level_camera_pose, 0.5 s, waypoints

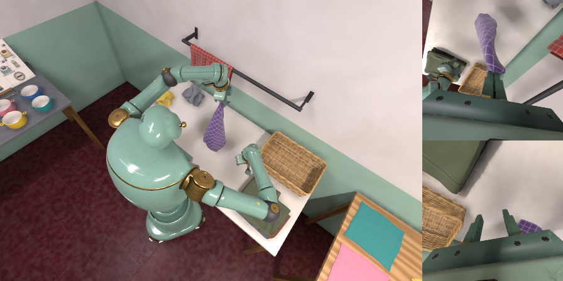R 250 1105 511, -3 98 17, -98 0 -18, 43. L 117 799 708, 25 96 10, 28 -17 95, 2. Base. Camera 1288, 5 86 51, 100 -6 0
R562776378497598517402500482043 L529700427525596510528483595002 B500500500

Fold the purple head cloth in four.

L530700428525596510540480589000
